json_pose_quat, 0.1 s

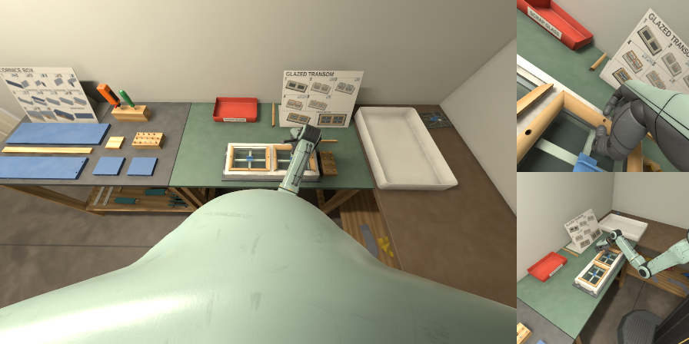R 648 -185 57, -5 0 -100, 100 -5 -5, 12, tips 22 34 129, 23 78 130, 8 52 88, -14 49 78. Base. Head 0 62. Camera 94 0 814, 47 0 -88, 0 -100 0
{"arm": {"position": [0.648, -0.185, 0.057], "rotation": [0.015, -0.723, -0.690, 0.018], "gripper": 0.012, "thumb": [0.022, 0.034, 0.129], "index": [0.023, 0.078, 0.130], "middle": [0.008, 0.052, 0.088], "ring": [-0.014, 0.049, 0.078]}, "base": [0.000, 0.000, 0.000], "head": [0.001, 1.081]}

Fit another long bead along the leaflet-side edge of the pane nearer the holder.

{"arm": {"position": [0.653, -0.186, 0.058], "rotation": [0.014, -0.723, -0.690, 0.018], "index": [0.023, 0.079, 0.130], "middle": [0.008, 0.052, 0.089], "ring": [-0.014, 0.048, 0.079]}}
